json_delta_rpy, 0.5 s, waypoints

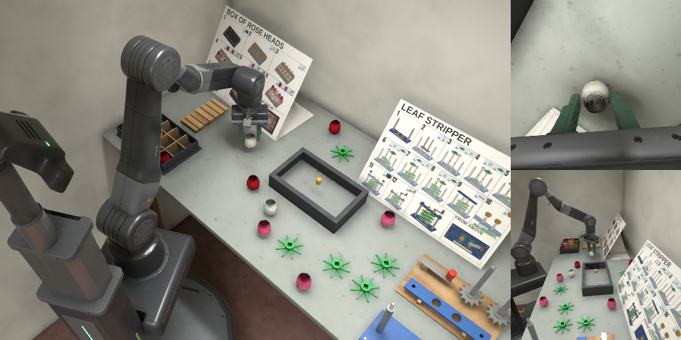R 496 -221 67, 0 0 -100, -26 97 0, 41. Base. Camera -513 -497 1151, 62 16 -77, 25 -97 0

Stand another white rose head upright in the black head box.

{"arm": {"position": {"x": -20.1, "y": 86.5, "z": 45.5}, "rotation": {"roll": 0.0, "pitch": -0.1, "yaw": 0.0}, "grip": 0.32}}
